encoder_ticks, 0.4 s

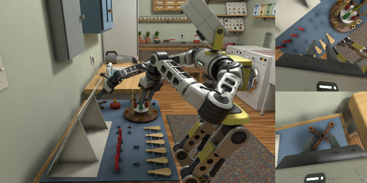R joints 75 25 -86 56 -132 44 46, 719 -197 72, 71 0 -70, 1 -100 1, 44. L joints 73 59 -54 120 -91 93 9, 414 195 218, 22 -26 -94, -77 -64 0, 33. Torso joints 369. Base. Camera 461 1005 562, -1 -94 -35, -100 1 0
2900,2329,1070,2681,549,2550,2573,44,2873,2717,1433,3418,1017,3101,2146,33,369,0,0,2048

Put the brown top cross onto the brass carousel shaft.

2888,2290,1073,2597,531,2495,2569,44,2873,2717,1433,3417,1017,3100,2145,33,369,0,0,2048
